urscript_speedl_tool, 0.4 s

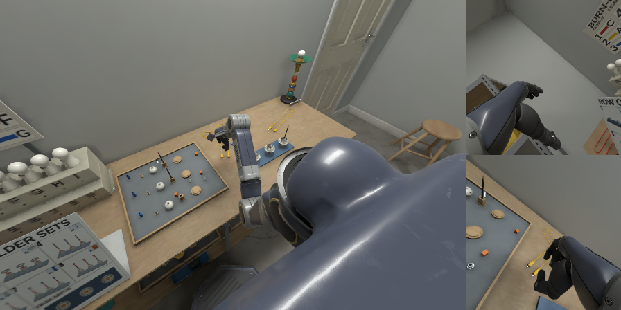R -50 573 551, 0 100 0, -52 0 85, 12, tips 17 27 106, 17 67 108, 6 43 74, -10 40 66, -22 39 59. L -584 324 -127, -75 62 -24, 64 77 -2, 96, tips 15 12 123, 21 -106 124, 4 -106 125, -13 -107 122, -28 -104 102. Base. Head -43 49. Camera 716, 0 76 65, 100 0 0

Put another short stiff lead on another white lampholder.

speedl(in_tool([0.230, 0.027, 0.007, 0.00, 0.01, 0.04]), a=5) # right
rq_move(222) # right
set_thumb([0.000, 0.000, 0.000]) # right
set_index([0.000, 0.000, 0.000]) # right
set_middle([0.000, 0.000, 0.000]) # right
set_ring([0.000, 0.000, 0.000]) # right
set_little([0.000, 0.000, 0.000]) # right
speedl(in_tool([0.000, 0.000, 0.000, 0.00, 0.00, 0.00]), a=5) # left
rq_move(0) # left
set_thumb([0.000, 0.000, 0.000]) # left
set_index([0.000, 0.000, 0.000]) # left
set_middle([0.000, 0.000, 0.000]) # left
set_ring([0.000, 0.000, 0.000]) # left
set_little([0.000, 0.000, 0.000]) # left
set_base([0.000, 0.000, 0.000])
set_head([0.00, 0.00])
